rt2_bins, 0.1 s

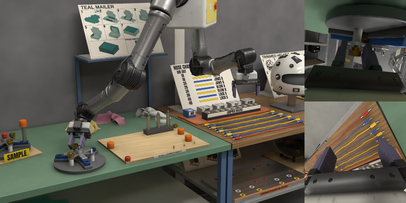R -253 -1 222, -4 -4 -100, 96 26 -5, 94. L 402 433 64, -10 78 -62, -99 -13 0, 34. Base. Camera -420 1914 672, 30 -92 -25, -95 -30 -2

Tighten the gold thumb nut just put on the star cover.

0 128 128 128 128 128 128 0 129 128 129 109 124 138 162 128 128 128
